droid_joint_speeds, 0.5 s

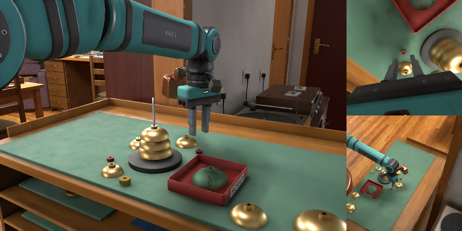R joints 4 17 81 0 82 -65, 831 -47 81, 0 0 -100, -88 48 0, 32. Camera 137 -337 341, 85 45 -28, 47 -89 -1

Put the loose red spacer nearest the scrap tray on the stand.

[0.00, 0.01, 0.02, 0.00, -0.02, 0.05, 0.71]
